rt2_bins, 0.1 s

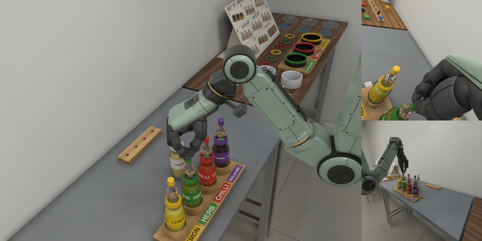R 421 217 227, 1 0 -100, 74 67 0, 0, tips 20 53 146, 31 63 149, 8 62 148, -13 52 67. Base. Camera -27 702 810, 56 -58 -59, -75 -66 -6

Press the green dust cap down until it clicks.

0 128 128 129 128 128 128 255 128 128 128 128 128 128 128 128 128 128 128 128 128 128 128
